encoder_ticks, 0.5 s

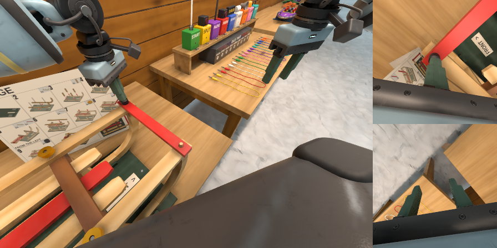R joints 157 71 -104 111 -71 106 42, 420 -384 311, 0 0 -100, 0 100 0, 54. L joints 133 16 -91 76 -78 96 -59, 561 61 254, 0 0 -100, -87 50 1, 0. Torso joints 378. Base. Head -20 52. Camera 195 -26 513, 58 -21 -79, -34 -94 0
3831,2854,865,3313,1244,3252,2522,54,3557,2227,1013,2917,1163,3140,1381,0,378,0,0,2048,1821,2640

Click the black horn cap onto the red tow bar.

3831,2854,865,3313,1244,3252,2522,54,3560,2226,1016,2913,1166,3145,1380,38,379,0,0,2048,1821,2640
